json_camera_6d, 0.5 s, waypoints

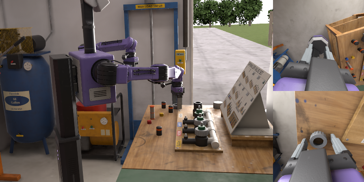R 256 89 1907, 4 97 23, 21 22 -95, 82. L -35 -108 2043, 4 97 23, 79 12 -61, 41. Base. Camera 553, -4 -97 -23
{"right": {"position": [0.256, 0.089, 1.907], "rotation": [0.978, -0.083, 0.192, 0.206, 0.221, -0.953], "gripper": 0.082}, "left": {"position": [-0.035, -0.108, 2.043], "rotation": [0.618, -0.205, 0.759, 0.785, 0.117, -0.608], "gripper": 0.041}, "base": [0.000, 0.000, 0.000]}

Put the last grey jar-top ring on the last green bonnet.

{"right": {"position": [0.256, 0.093, 1.908], "rotation": [0.980, -0.082, 0.184, 0.198, 0.221, -0.955], "gripper": 0.042}, "left": {"position": [-0.035, -0.108, 2.043], "rotation": [0.618, -0.205, 0.759, 0.785, 0.117, -0.608], "gripper": 0.041}, "base": [0.000, 0.000, 0.000]}
